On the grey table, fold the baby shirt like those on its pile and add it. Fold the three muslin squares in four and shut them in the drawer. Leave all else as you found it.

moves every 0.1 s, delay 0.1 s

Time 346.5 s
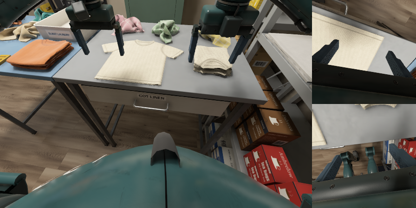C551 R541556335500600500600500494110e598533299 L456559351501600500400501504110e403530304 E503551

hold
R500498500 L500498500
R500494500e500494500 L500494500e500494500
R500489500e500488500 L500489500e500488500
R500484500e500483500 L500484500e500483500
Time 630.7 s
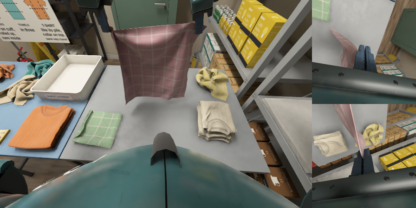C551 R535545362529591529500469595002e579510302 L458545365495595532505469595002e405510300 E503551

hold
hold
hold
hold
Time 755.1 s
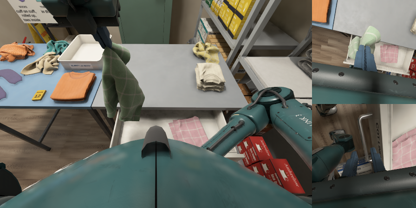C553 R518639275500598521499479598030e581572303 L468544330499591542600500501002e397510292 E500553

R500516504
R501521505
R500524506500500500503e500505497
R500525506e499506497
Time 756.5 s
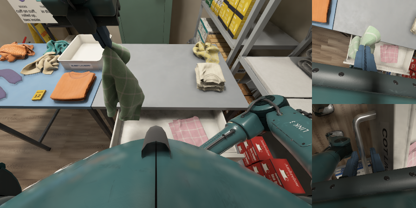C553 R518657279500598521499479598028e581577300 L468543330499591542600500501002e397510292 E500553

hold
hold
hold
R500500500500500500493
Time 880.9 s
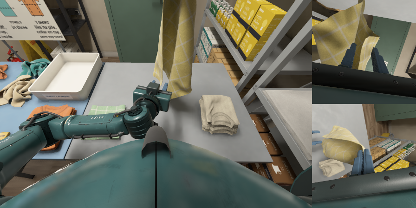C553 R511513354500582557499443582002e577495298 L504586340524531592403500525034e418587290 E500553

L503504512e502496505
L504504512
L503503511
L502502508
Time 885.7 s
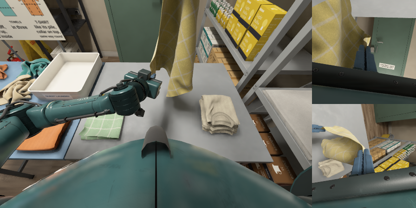C553 R514510356497582557501443582002e579495298 L493581348528541587408486537002e404574293 E500553

R504499503500499501500 L480489503496506509500e478477498
R504499503500499502500 L479488504497506509500e479475497
R504499502 L478488505497506509500
R504499503500499501500 L477488505496506509500
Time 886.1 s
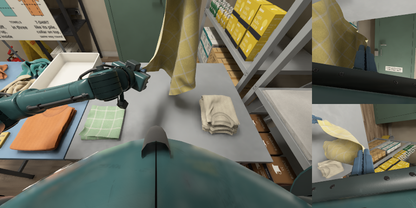C553 R515510357494582557501443582002e581496298 L485577350530548582413478544002e395564291 E500553

R503499503500499502500 L478487504496507509500
R503500503 L478487504496507510500
R502501503500500502500 L479487504496506510500
R502502503 L480487505496506509500
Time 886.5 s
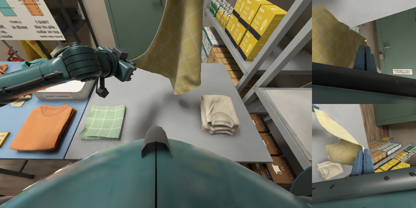C553 R516510358492582557501443582002e582497298 L476571351530557576422470554002e388554288 E500553

R502504502500499502500 L480487505496507509500
R502505502e505501499 L480487505496507509500
R502506502500499501500 L480487505496506509500
R501506502500499502500 L481487505496506509500
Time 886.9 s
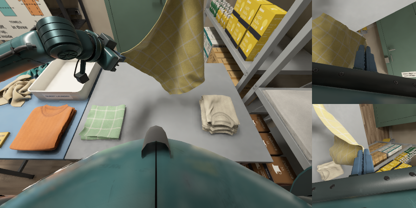C553 R517512359489582557502443582002e584498298 L467566353529566569432464564002e384547286 E500553

R500508503 L482487504497507509500
R500509503499500502500 L482488505497506509500
R499510502 L482488505496506509500
R499510502500499501500 L483488505496506509500
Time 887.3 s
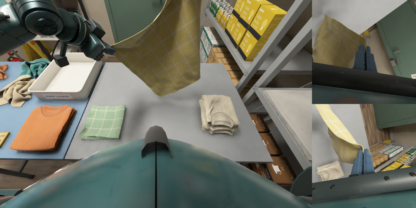C553 R517515360487582556504444583002e586500298 L459560355526573563443459571002e382542285 E500553

R499511502500499501500 L483488505496507510500
R499512502500499502500 L484488505496507510500
R498512502500499502500 L484488505497506509500
R498513503500499502500 L484488505497506509500
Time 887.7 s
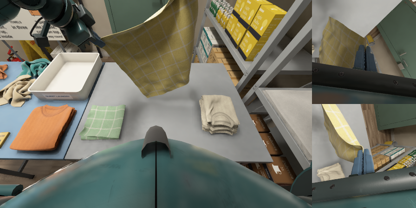C553 R517520361484581556504444583002e588504299 L452555357522580556457457579002e383538286 E500553

R497514502 L485489505496506509500
R496515502500500502500 L485488505496507510500
R495515502 L486489505496507509500
R495515502500499502500 L487490505497506509500
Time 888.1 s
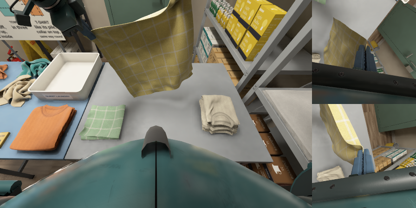C553 R515527362482581556505444583002e589507301 L444549359515586548473457586002e385534288 E500553

R495515502e502505501 L488490505497505509500
R496515502500499501500 L489490505497506509500
R495515502500499502500 L489490505497506508500
R494516502 L489490504497506508500
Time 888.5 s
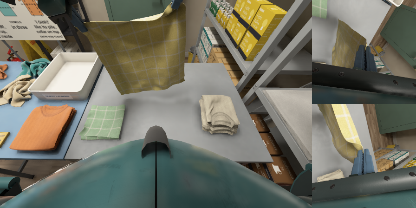C553 R513533363480580556505444583002e589510302 L440545361509589544484458589002e388530291 E500553

R494515502500500501500 L491491504497505508500e507488505
R494513501500500501500 L492492504497505507500e506489504
R495511501 L493493503497504506500
R496509501500499501500 L494495503498503505500
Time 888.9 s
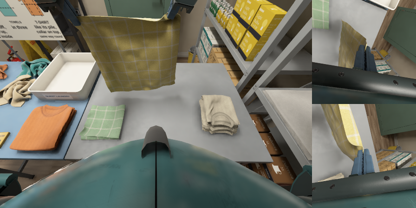C553 R511539364478580556506444583002e589512303 L436542363502592539496461592002e391526292 E500553

R498505500 L496497502499502503500
hold
hold
hold
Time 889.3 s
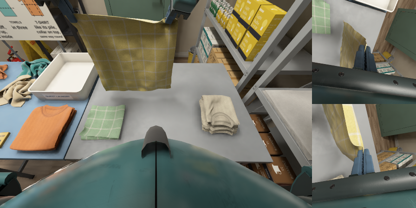C553 R510541364477580556506444583002e589513303 L435541363500593538499462593002e391525293 E500553

hold
hold
Re498510504
Re496522509
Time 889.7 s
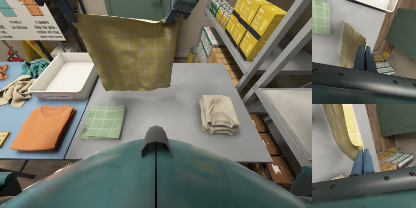C553 R510541364477580555506444583002e589515304 L435541363500593538499462593002e391525293 E500553

Re494528511
R500500501e493529510
R499500500e490530510
Re488528509
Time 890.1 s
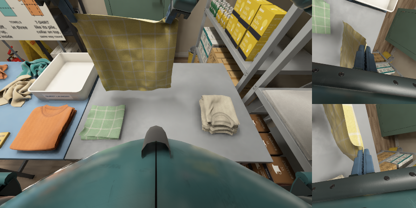C553 R510541364477580555506444583002e586527308 L435541363500593538499462593002e391525293 E500553

Re487529508
R500500500e486529507
Re488520505
hold
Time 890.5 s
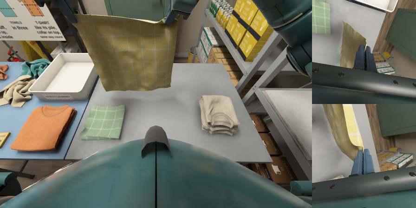C553 R510541364477580555506445583002e581539311 L435541363500593538499462593002e391526293 E500553

hold
hold
hold
hold
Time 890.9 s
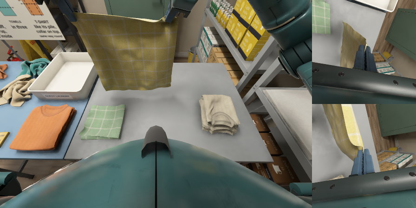C553 R510540364477580555506445583002e580538311 L435540363500593538499462593002e392525293 E500553

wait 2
R506500500 L506500500
R512500501499500500500 L512501500
R517500501 L517501500499500499500
R520501500 L519500500
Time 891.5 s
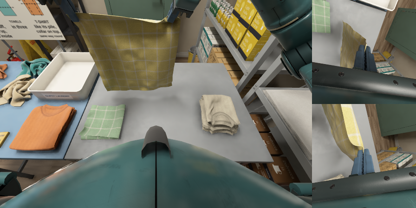C553 R513540364477581555506445583002e583539310 L438541364500593537499463593002e394525295 E500553

R522501500499500500500 L521500501500501499500
R523501501498500500500 L523500501500501499500
R524500501 L524500500499501498500e512494508
R524501501499500500500 L524500500
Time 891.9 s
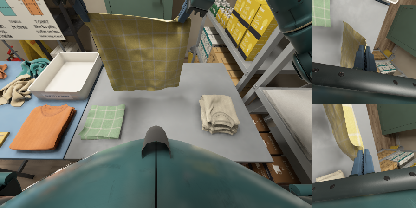C553 R523541364477581553506447584002e590540307 L448541364502593537499463593002e399524298 E500553

R523501500498499500500 L523500500499500498500
R522501500 L522501500
R520501500498500500500 L519501500499500498500
R517501500 L516501500
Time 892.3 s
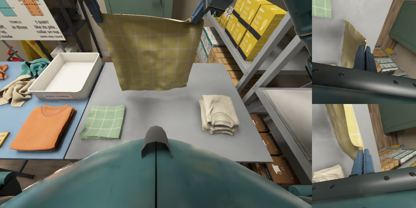C553 R533541364476583551506449586002e596541304 L458541364505594535498465594002e404523302 E500553

R513501499498500499500 L513501499500501498500
R509501499 L509502499
R506502499498500499500 L505503498499501499500
R504504498 L503503498499500499500
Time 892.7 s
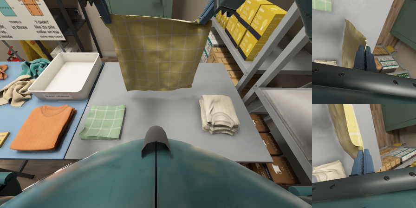C553 R538542364477584549505450587002e599542303 L462542364507593535498465594002e406524303 E500553

R503505498498500499500 L502505497500500498500
R502506497498500498500 L501506497500501498500
R501507497 L500507497
R501507497499500498500 L501507497500500499500
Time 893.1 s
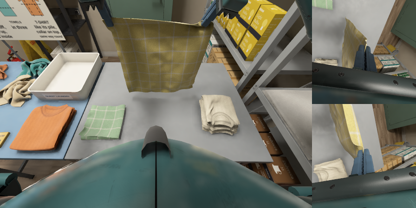C553 R539544363478585547505453588002e599542302 L463544363509593534498466594002e404526302 E500553

R501506496498500499500 L501506496499500499500
R501505496 L500505496
R500505495498500500500 L499505495
R500505495 L500505495499500500500
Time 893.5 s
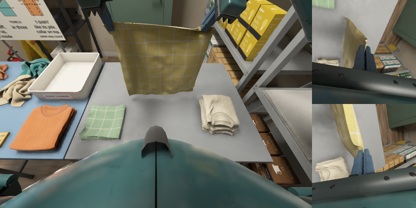C553 R539547362479587546504454589002e600543302 L463547361510594534497466594002e403527302 E500553

R500505494498500500500 L500505494498500500500
R500505494 L500505494
R500505493 L500504493498500500500
R501504493498500499500 L500504493
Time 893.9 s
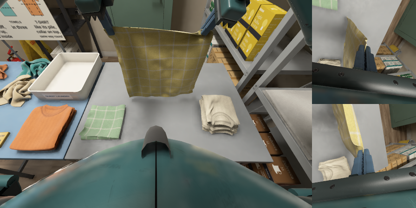C553 R539549359479587544505456590002e601545301 L463549358510594532497468595002e402528301 E500553

R501504492 L500504492
R500504491498499500500 L499504491498501500500
R500504489498499500500 L500504489
R500504488498500500500e506498496 L500504488498500500500
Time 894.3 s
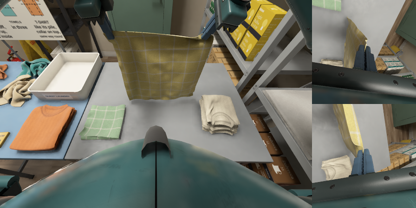C553 R539551355479589541504458591002e602546300 L463551355510595530498470595002e400529301 E500553

R500504487498500500500e507497495 L500504487498500500500
R500503486497500500500e509496494 L499503486498500500500
R500504486497500500500 L500503485498500500500
R501504485497499500500 L500504485497500500500
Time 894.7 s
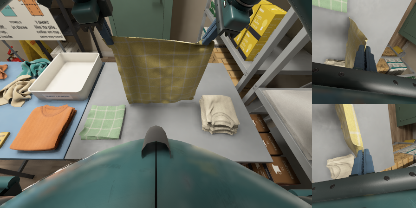C553 R539552350479590539504461592002e605544298 L463552349510596528498472596002e398530299 E500553

R501504485497499499500e508496494 L500504485
R500505485497500499500e508492494 L500505485498500500500
R500505484497500500500e509495493 L500505484497501500500
R500506484496499500500 L500506484496501500500
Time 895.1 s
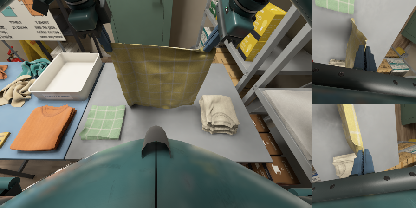C553 R539555342479592535503465594002e609543295 L464555342511596524498476597002e396532298 E500553

R501506484496499500500 L500506484496500500500
R500506483496500500500 L500507483496500500500
R500507482495500500500 L499507482496500500500
R500508482495499500500 L500507482496500500500
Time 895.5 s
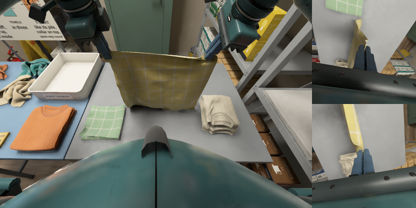C553 R539557336479593530503470595002e610544293 L464557335511597520498481598002e394533296 E500553

R501508482495499500500 L500508482496500500500
R501508482495500499500 L500508482496501500500e496499496
R500509481495500499500e507497494 L500509481496501500500
R500510481495499500500e510494491 L500510481496500500500
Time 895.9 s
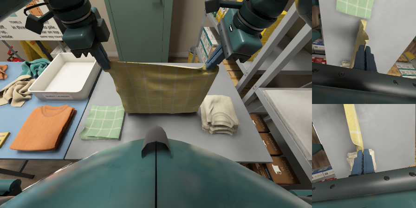C553 R539561328479595523502477597002e612544291 L464560327511598514499486599002e392534295 E500553

R501511481495499500500 L499511480495500500500
R501512480495499500500 L500512480495500500500
R500513480494500500500 L500512480495500500500
R500513480494500500500 L500513480495501500500
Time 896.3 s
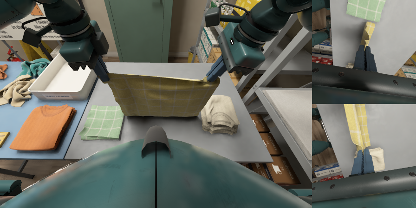C553 R539566318479597515501485599002e615544288 L464566318511599507498493600002e390536293 E500553

R500513480495499499500 L500513480496501500500
R500513480495499499500 L500513480496500500500
R500513481495499500500 L500513481495500500500
R501513481494499500500 L499513482495500500500
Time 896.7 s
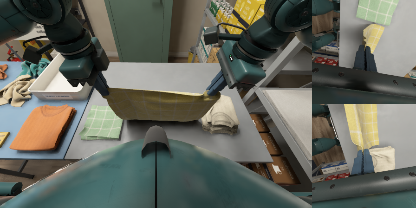C553 R539571311479597509500491600002e617547286 L464571310511599502499498600002e388539291 E500553

R501514481494500500500 L500514481495500500500
R500514481494500500500 L500514480495501500500
R500514481494499500500 L500514480495501500500
R500515480494499500500 L500514480495500500500
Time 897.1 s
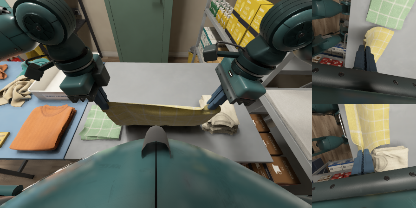C553 R539577303479598500500500600002e619549283 L464577302511599495500505600002e387542290 E500553

R500515480494499500500 L500515481495500500500
R501514481494500500500 L500514482495500500500
R501513483494500500500 L500513483495500500500
R500512485495499500500 L500512484495501500500
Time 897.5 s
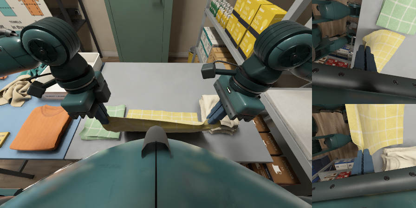C553 R539584294479597491499509600002e621552280 L464584293511599487500513599002e386545288 E500553

R500510487496499500500 L499510487496501500500
R500508489497500499500 L499508489497500500500
R500505494498500499500 L500504493
hold
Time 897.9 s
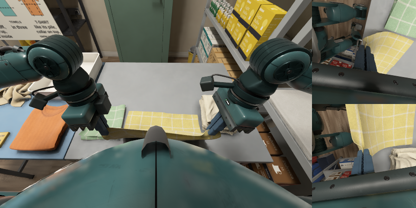C553 R539587289479597487498513599002e621553279 L464587289511598483500517599002e385547287 E500553

R501500500 L500500500
hold
hold
hold
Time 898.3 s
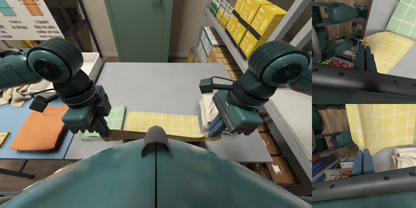C553 R539587289479597486498514599002e621553279 L464587289511598483500517599002e385547287 E500553

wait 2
R500505500498500500500 L500505501499500500500
R501510501497500499500 L500509503497500500500
R501513501496499498500 L501513504496500500500
R501514501496499497500 L501514504496500500500
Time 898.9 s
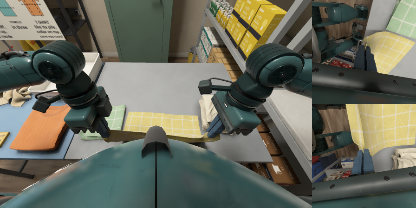C553 R540590289480597483498517599002e620555279 L464590289511597480500520598002e385549287 E500553

R501516501495499497500 L501515504496500500500
R501516501495499497500 L501515504495500500500e502505501
R502516502495499497500 L502515505495501500500
R502514502495500498500 L502514506496501500500
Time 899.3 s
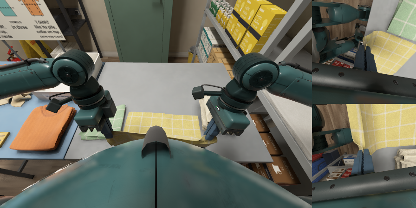C553 R540597290485596476497524597002e618558280 L465597291511596474500527596002e387552288 E500553

R502513503495500497500 L501513508496500500500
R501511506496499496500 L501511510496500500500
R501510509497499496500 L501510511496500501500
R502509512497499496500 L501509514496500501500
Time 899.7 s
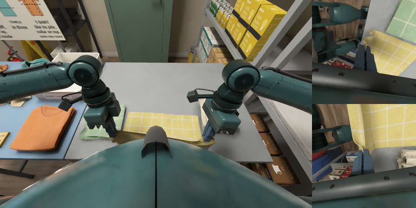C553 R541603292490595469498531595002e616561283 L465603295510594467501533594002e389555289 E500553

R502508515497499496500e492500510 L502508516496500501500
R502508517497499496500 L502509517497500500500
R502509518497499496500 L501509518497500500500
R502509519497499497500 L501509518497501500500
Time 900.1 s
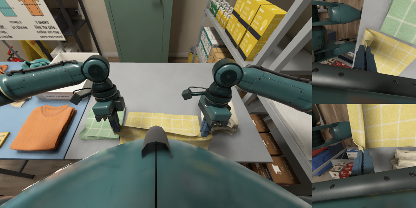C553 R542607299496593464498536593002e611562287 L466606303510592462501538592002e393557292 E500553

R501509518497500497500 L502510518497501501500
R501510517497500496500 L502511518497500501500
R502512517498499495500e489497512 L501512519497500500500
R501513518498500495500e489493513 L501513519497501500500
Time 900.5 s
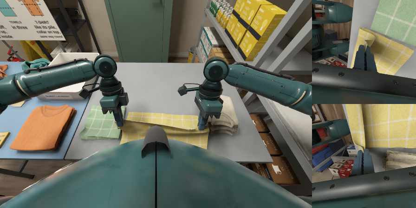C553 R542612307501592460500540592002e606563292 L467611311509590457501543590002e397559295 E500553

R501514520498501495500e488496512 L502515520498502500500
R502516521498500495500 L502516521498502501500
R502518520498500495500 L501517521
R501518520499500495500 L501518521499501500500
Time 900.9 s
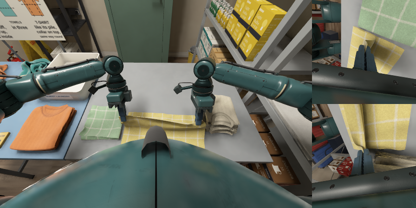C553 R543617315507590457503543590002e600563297 L467617318507588454503546589002e404562299 E500553

R501518520499500495500 L501518521498502500500
R501517520498500495500 L501517520
R501516518498501496500 L501515519499501500500
R501514516499501496500 L501514517499501500500
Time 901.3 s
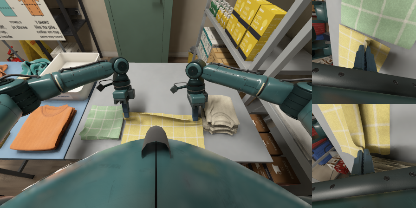C553 R543626324513588454507545589002e592565301 L468625328506587451505548587002e412565302 E500553

R501512514500500497500 L501511514499501500500
R501509511500500497500 L501509511
R500505506 L500505506
L500502502
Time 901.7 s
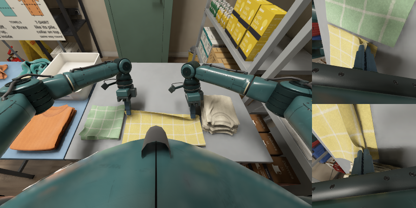C553 R543630328517587454509546589002e587566303 L468629333506587450506549587002e417566304 E500553

hold
hold
hold
R500493493500500501500 L499493493
